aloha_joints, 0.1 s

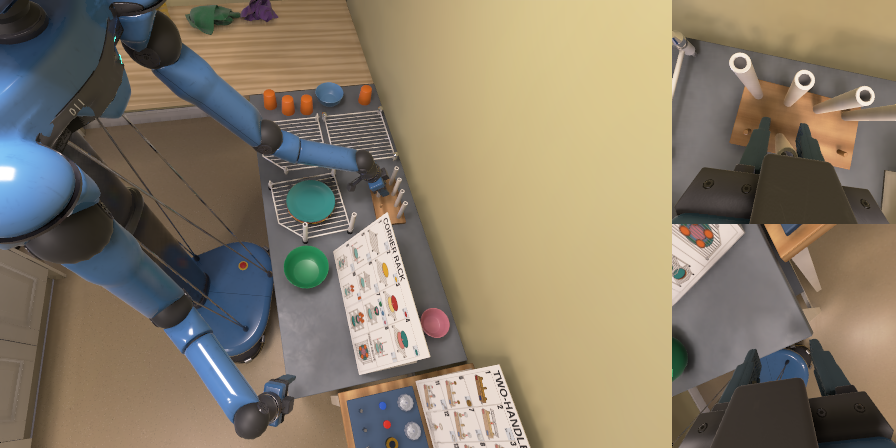R joints 44 3 91 23 -93 -38, 410 -417 900, 27 27 -92, -4 -96 -29, 64. L joints 6 28 48 -7 -46 13, 683 299 867, 48 13 -87, 27 -96 0, 35. Torso joints 818. Base. Camera 467 -425 1997, 4 44 -90, 100 6 7
[0.106, 0.482, 0.829, -0.116, -0.798, 0.222, 0.37, 0.771, 0.054, 1.587, 0.393, -1.630, -0.662, 0.68, 0.818, 0.000, 0.000, 0.000]

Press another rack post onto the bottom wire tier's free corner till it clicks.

[0.106, 0.501, 0.758, -0.121, -0.745, 0.230, 0.37, 0.772, 0.053, 1.587, 0.394, -1.630, -0.663, 0.68, 0.818, 0.000, 0.000, 0.000]
